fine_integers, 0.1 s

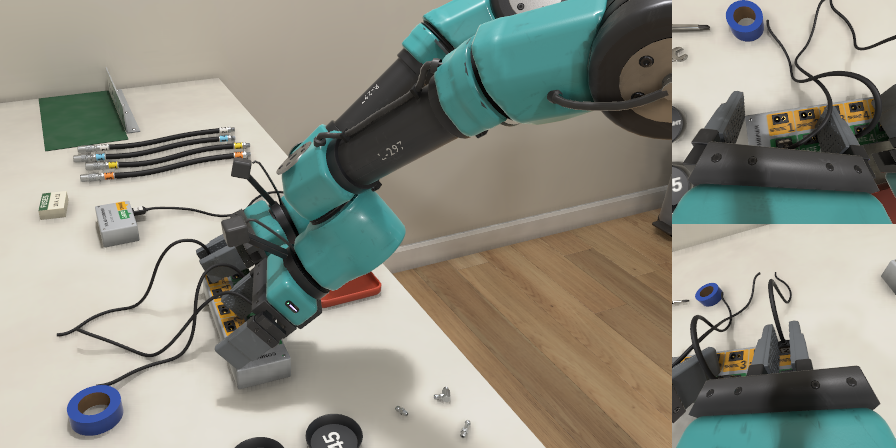R 867 -73 57, 84 41 -35, 44 -90 0, 16. L 805 53 55, 74 17 -65, 17 -98 -6, 89. Camera 638 653 551, 7 -86 -50, -100 -9 1
86699,-7322,5670,-23332,-5386,-16142,1578,80466,5335,5468,-27334,-1971,-12493,8875

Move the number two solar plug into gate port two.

86795,-7323,7359,-23235,-5350,-16229,0,80317,5353,3361,-27002,-1471,-11893,8994
